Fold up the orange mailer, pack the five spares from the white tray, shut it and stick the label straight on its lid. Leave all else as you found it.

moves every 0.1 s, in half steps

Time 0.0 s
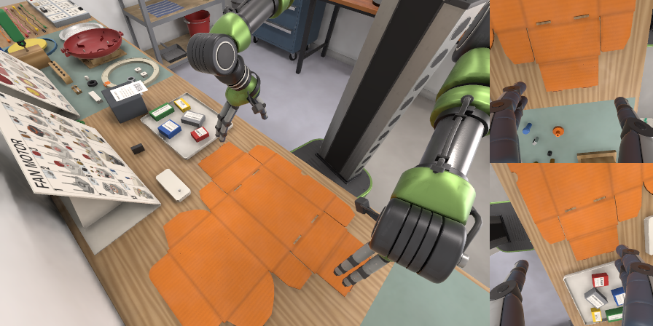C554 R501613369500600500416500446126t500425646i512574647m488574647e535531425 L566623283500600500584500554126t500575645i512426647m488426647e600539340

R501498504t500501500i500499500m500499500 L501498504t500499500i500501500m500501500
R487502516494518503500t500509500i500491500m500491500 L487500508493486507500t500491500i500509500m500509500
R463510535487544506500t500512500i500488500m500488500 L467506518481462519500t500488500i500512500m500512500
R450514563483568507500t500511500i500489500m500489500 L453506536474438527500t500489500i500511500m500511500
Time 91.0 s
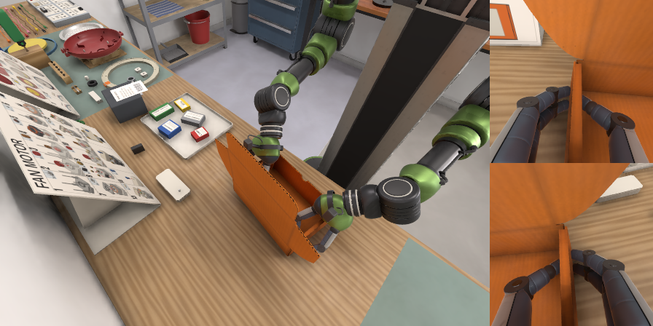C554 R501640340448576462442500581004t500485641i512506645m488506645e572582442 L535640293437562454441500580005t500514643i512492646m488492646e646583356

R502502498472500480500
R504502497474500480500i500486493
R504502497477500482500
R504502497479500483500
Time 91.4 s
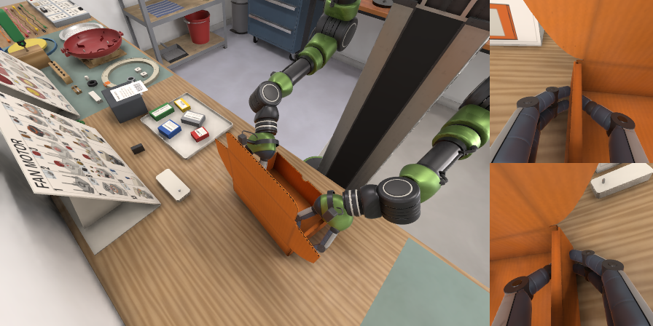C554 R501640340456575451443519580005t500484642i512505645m488507645e573582442 L535640293437562454441500580005t500514643i512492646m488492646e646583356

R504502497481500485500
R504502497486500490500i500488494
R505502495491500493500t500510496m500482491
hold
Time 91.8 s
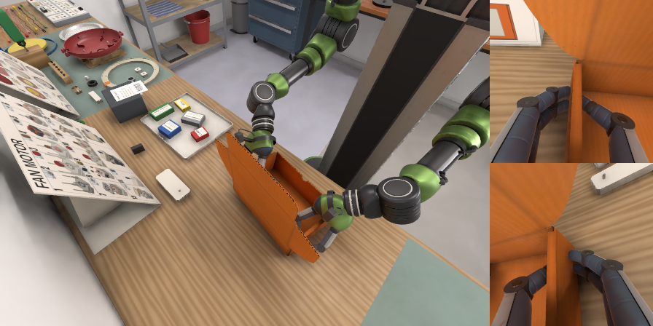C554 R501640340460574446444527578005t500484642i512504644m488508645e574582441 L535640293437562454441500580005t500514643i512492646m488492646e646583356

hold
R505500495
hold
R505500495500500500500t500509497i500491496m500486494
R507502495504502511500t500507498i500493497m500487495
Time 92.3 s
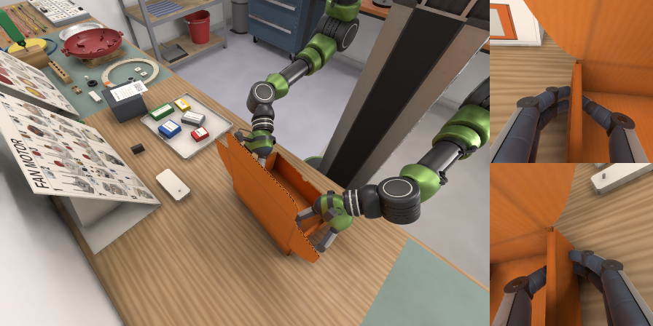C554 R501640340460573445444528578006t500483643i512504644m488508645e574582442 L535640293437562454441500580005t500514643i512492646m488492646e646583356

R507502495508502525500t500505498i500494497m500489495
R509502494512504534500t500504498i500494497m500489496
R509502494515504540500t500503499i500495498
R509502494513504542500t500502499m500488496
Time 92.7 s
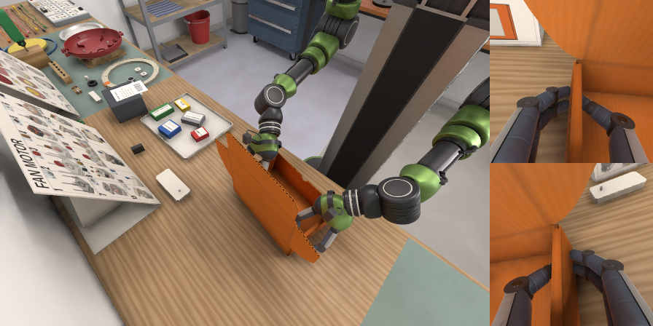C554 R501640340447569451442513581006t500483642i512506645m488507645e575582444 L535640293437562454441500580005t500514643i512492646m488492646e646583356

R509500494511502541500m500489496
R507502495506500534500t500501499m500490496
R505504495500500522500
R505508495m500491496
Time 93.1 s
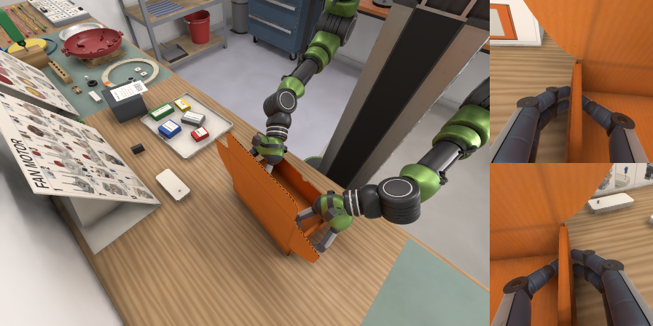C554 R501640340436561453442501581006t500483642i512506646m488507645e575581447 L535640293437562454441500580005t500514643i512492646m488492646e646583356

R505514495497500509500t500501500
R505518495
R505522495t500502500m500494498
R505526495497500507500
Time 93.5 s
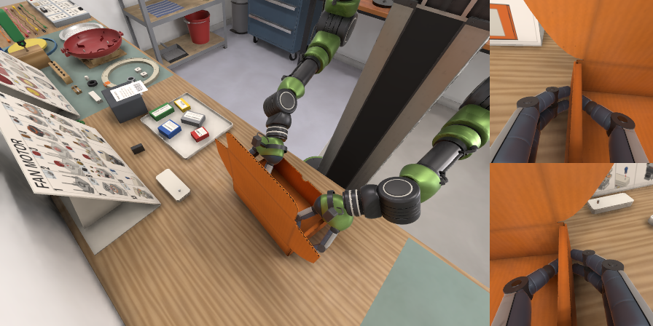C554 R501640340436562454442500581006t500483642i512506646m488506645e574581447 L535640293437562454441500580005t500514643i512492646m488492646e646583356

R505530495t500505499i500491497m500491498
hold
hold
R505528493
